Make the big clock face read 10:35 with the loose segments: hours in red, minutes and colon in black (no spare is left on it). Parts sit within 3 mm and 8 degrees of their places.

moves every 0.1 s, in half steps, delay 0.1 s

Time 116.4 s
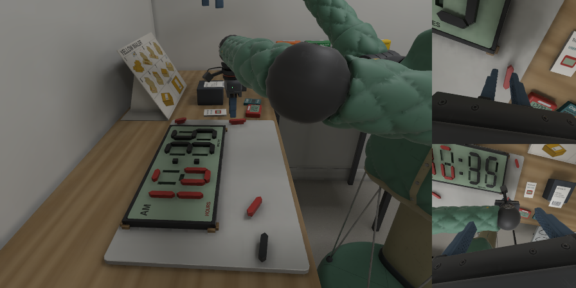C530 R495515464500600499466501594110e576482558 L512601470500600500494500600024e533533345

L520514512
Le498506510
L502496498500500500500
hold
L502504500
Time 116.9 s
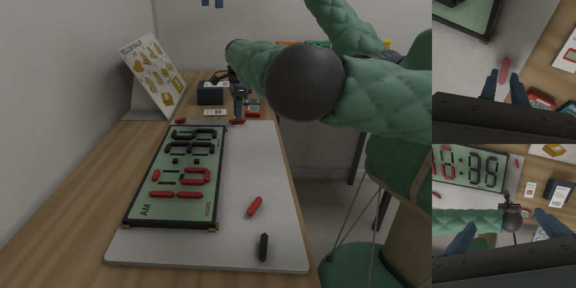C530 R495515464500600499466501594110e576482558 L515604473500600500491500600024e533533349

L500516498
L502520498
L502512498
L502504498500500500476
L502500498
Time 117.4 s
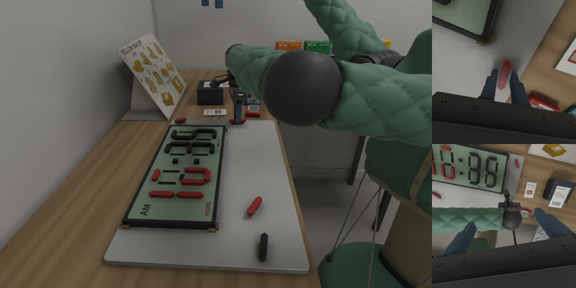C530 R495515464501600499466501594110e576482558 L515608473500600500491500600024e532535349

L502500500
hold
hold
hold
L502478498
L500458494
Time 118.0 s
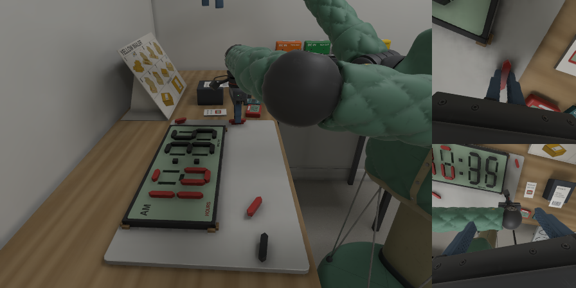C530 R495515464500600499466501594110e576482558 L515608473500600500491500600013e532536349

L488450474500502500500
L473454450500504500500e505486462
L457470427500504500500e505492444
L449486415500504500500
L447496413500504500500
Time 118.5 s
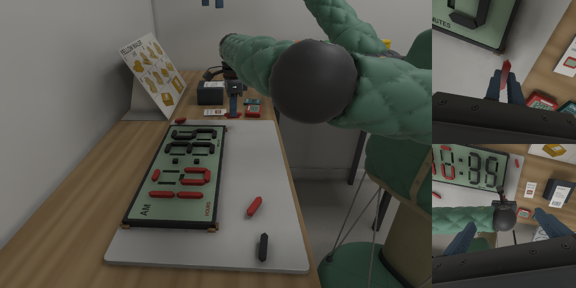C530 R495515464500600499466501594110e576482558 L509598464500600500494500600014e534531340

L445498411500506500500
L447496413
L447496411500504502500e509510440
L447496411500506502500e511508442
L447496411500506500500
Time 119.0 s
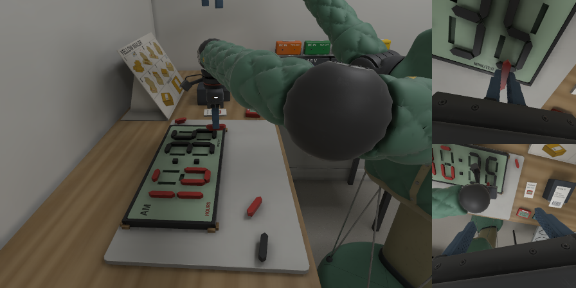C530 R495515464500600499466501594110e576482559 L494598440500600501498499600013e536534321

L445496409498504500500
L447498411498504500500
L447498413500506500500e511512458
L447498411500506500500e511516458
L447498411500504502500e511518460
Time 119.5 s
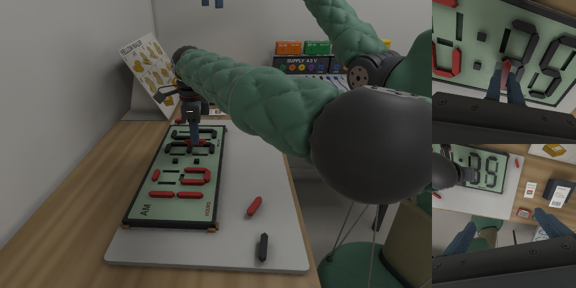C530 R495515464500600499466501594110e576482559 L479598417501600500503500600013e539536306

L449500417500504502500e508518468
L457504427500504502500
L469510446498504500500
L484508470
L496500490500502500500
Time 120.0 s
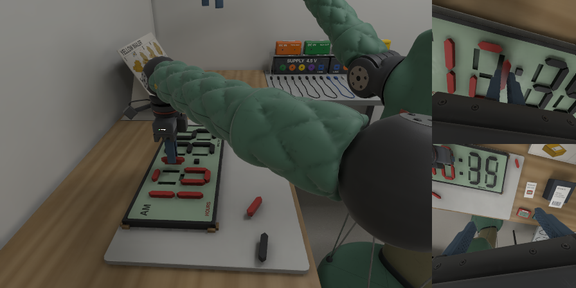C530 R495515464500600499466501594110e576482559 L466600396500600500507500600013e543539295

hold
hold
L502508500
L502518498
L502520498
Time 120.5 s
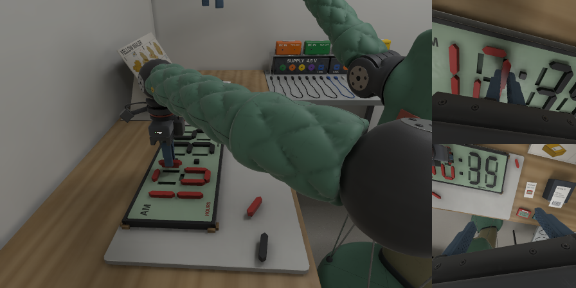C530 R495515464500600499466501594110e576482559 L466601396500600500508500600013e543540295

L502512498
L502510500
L504510500
hold
hold
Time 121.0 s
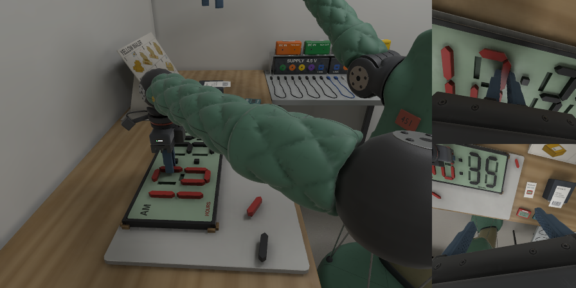C530 R495515464500600499466501594110e576482559 L466606396500600500508500600013e542543295

hold
L502498500500500500511
hold
hold
hold
L502488498
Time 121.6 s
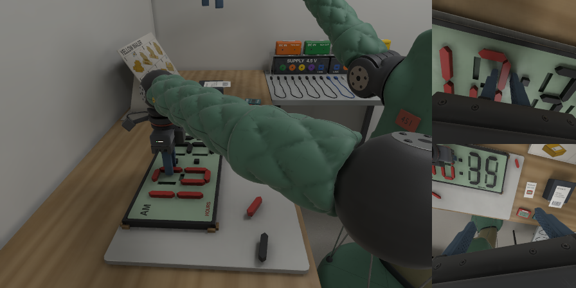C530 R495515464500600499466501594110e576482559 L466606396500600500508500600024e542543295

L504474498e500490506
L514466492500492500500
L530468480500480500500
L548478469500468500500
L561488459500464500500
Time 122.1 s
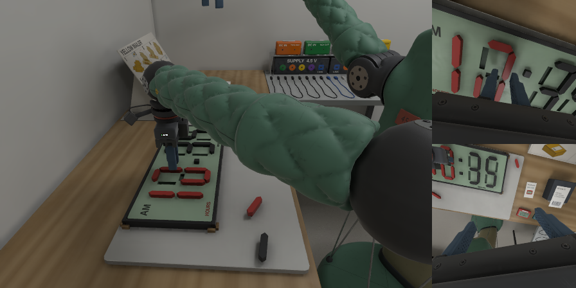C530 R495515464500600499466501594110e576482559 L470600394500600500498500600024e544539293

L567494455500462500500
L569496455500462500500e533490446
L567496457500462500500e533486452
L569496457500462500500
L569496457500460500500
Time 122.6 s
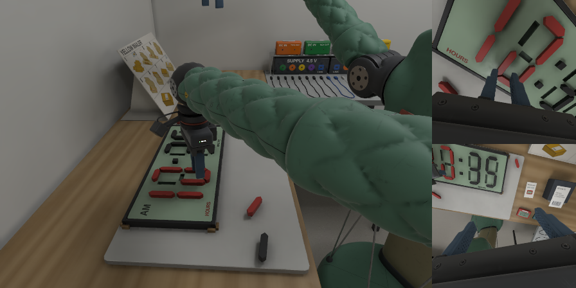C530 R495515464500600499466501594110e576482559 L487600382500600500464500593024e553535277

L569496455500462498500
L569498455500462498500
L567498457500462500500e541492453
L569498455500460500500e543490455
L569498455500462500500e545492455
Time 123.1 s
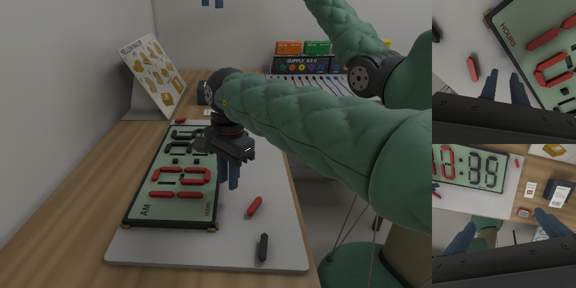C530 R495515464501600499466501594110e576483559 L504600371499600500433500575024e565532263

L561508461500464498500e539500459
L550522469500466498500
L532524478500476500500
L516512490500488500500
hold
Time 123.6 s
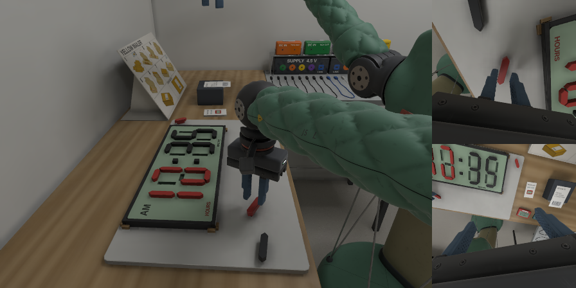C530 R495515464500600499466501594110e576483559 L517604363499600500415500553024e575531253

hold
hold
L502512498500504500500
L502524498
L502522498500504500500
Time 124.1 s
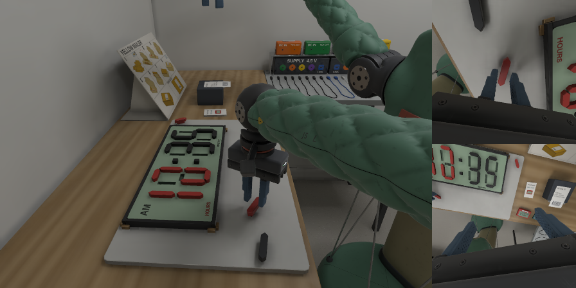C530 R495515464500600499466501594110e576483559 L517606363500600500416500554024e575531252

L502508500500502500476
L502502500
hold
hold
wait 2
L504478498
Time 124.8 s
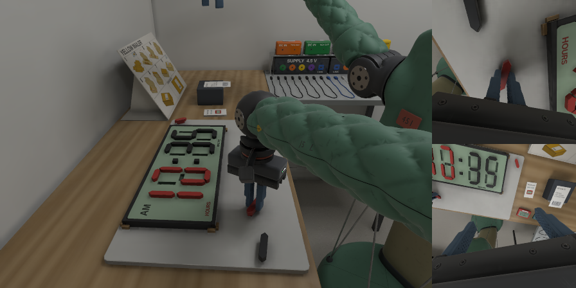C530 R495515464500600499466501594110e576483559 L517608363500600500416500555013e574533252

L500458500500502500500
L484450508500514500500
L466454515500526500500e478488526
L448472521500534500500e465498533
L438486523502536500500e459510537
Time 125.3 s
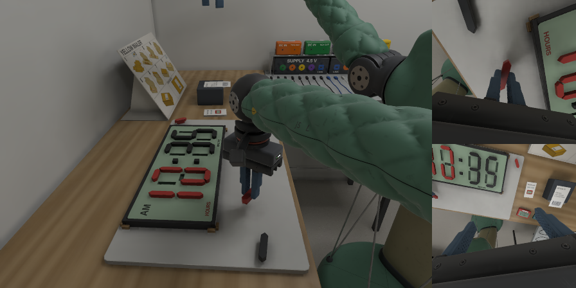C530 R495515464500600499466501594110e576483559 L513600364500600500422500563013e573530255

L434496525500538502500
L436496525500538502500
L436496527500538502500
L436496527500536502500
L434498527500538500500
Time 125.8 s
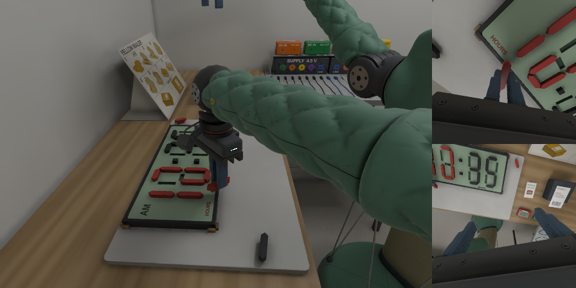C530 R495515464500600499466501594110e576483559 L496598371500600500448500585013e563532265

L436498525500538500500e457518551
L436498525500536502500e459516551
L436496527500536502500e461518551
L436498527502538502500e459522555
L438502525502538502500
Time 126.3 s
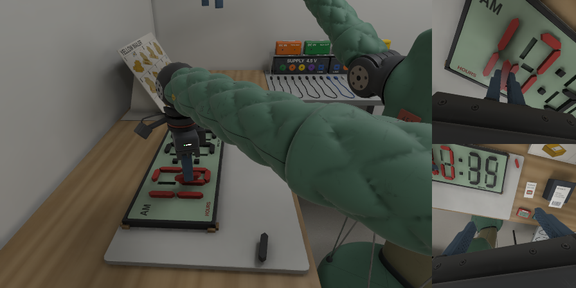C530 R495515464500600499466501594110e576482559 L478598378500600500479500598013e553536277

L448506521500534502500
L462512515500530502500
L482508506500518500500
L496502502
hold
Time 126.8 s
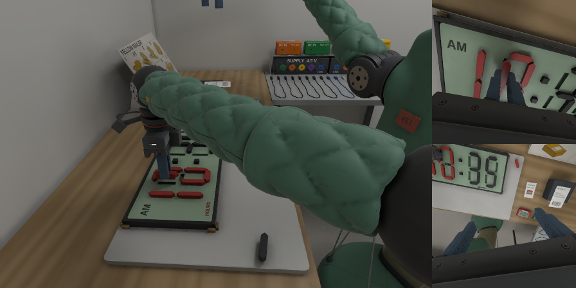C530 R495515464500600499466501594110e576482559 L465601384500600500507500600013e547540286

L504496498500500502500
hold
hold
L502508500
L502518500
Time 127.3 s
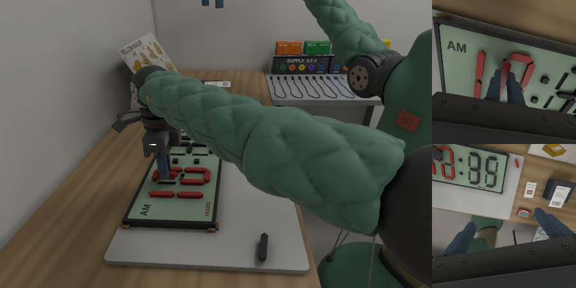C530 R495515464500600499466501594110e576482559 L465601384500600500508500600013e547540286

L502518498
L502512498
L502510498
L502510500
L502506500
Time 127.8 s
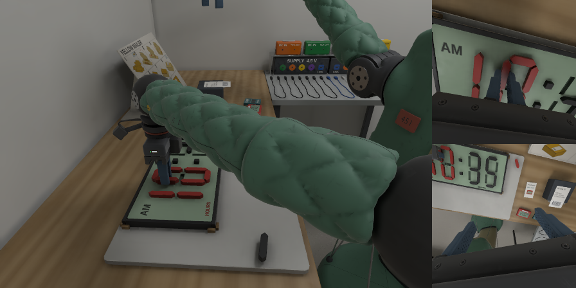C530 R495515464500600499466501594110e576482559 L465605383500600500508500600013e546543286

Le496502508
hold
hold
L502498498
hold
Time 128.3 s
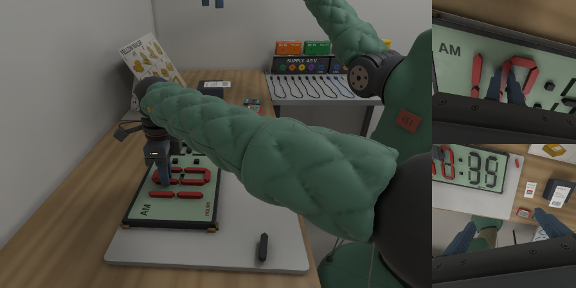C530 R495515464500600499466501594110e576482559 L465606384500600500508500600013e546542286

hold
hold
L502498500500500500511
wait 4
L502496498
L504494498
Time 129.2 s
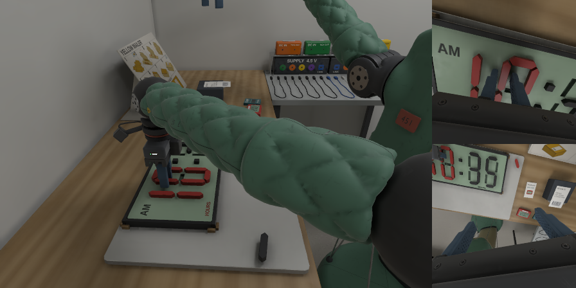C530 R495515464501600499466501594110e576482559 L465606384500600500508500600024e546543287

L504482498
L504468498
L510454498
L520446500500500500540
L534436503500500500540e508470498
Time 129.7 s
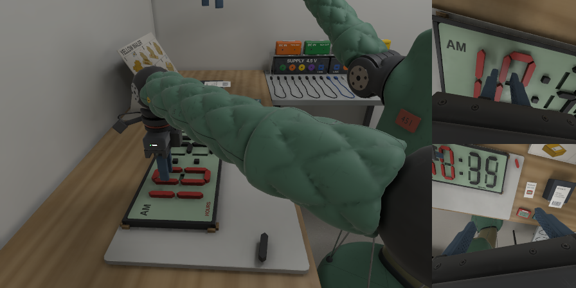C530 R495515464500600499466501594110e576482559 L466600383500600500508500600024e547540286

L550426503500500500540e512462494
L560424503500500500540e516464488
L568428503500500500540e518468484
L572436503500500500540e518470484
L576442505500500498522e518474484
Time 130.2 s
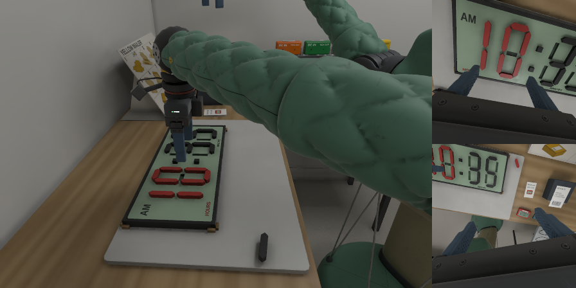C530 R495515464500600499466501594110e576482559 L480582385499600500508500600099e552529281

L566458505e514482488
L556472503
L534484501
hold
L504498500
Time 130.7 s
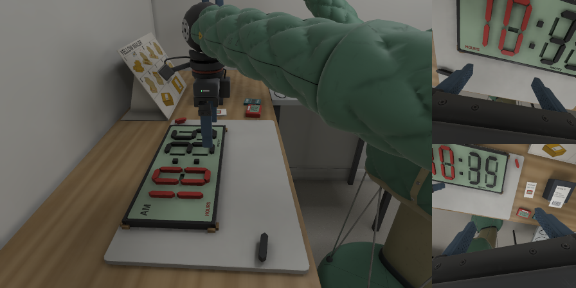C530 R495515464500600499466501594110e576482559 L493574386500600500508500600110e557523277

hold
hold
hold
hold
hold
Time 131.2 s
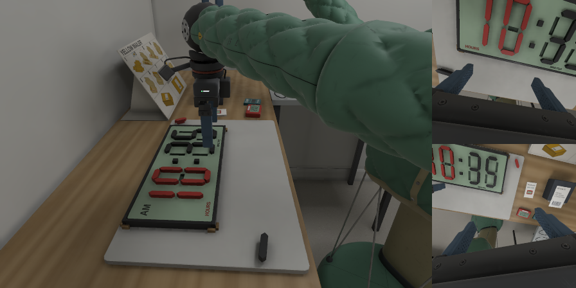C530 R495515464500600499466501594110e576482559 L493574386500600500508500600110e557523277

hold
hold
hold
hold
hold
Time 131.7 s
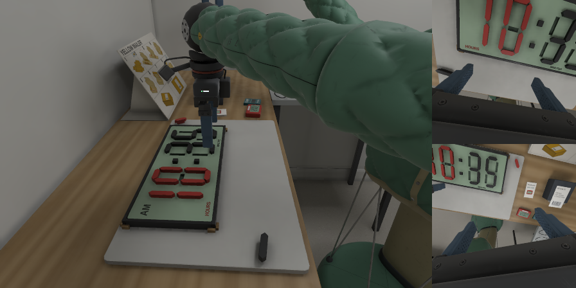C530 R495515464500600499466501594110e576482559 L493574386500600500508500600110e557523277

hold
hold
hold
hold
hold
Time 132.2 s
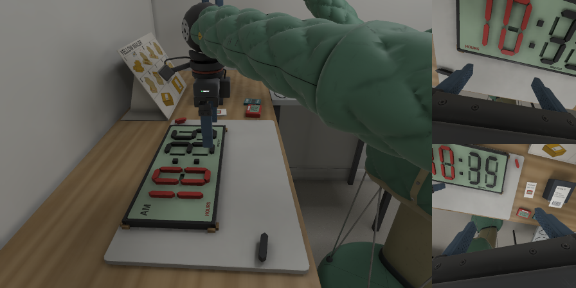C530 R495515464500600499466501594110e576482559 L493574386500600500508500600110e557523277

done
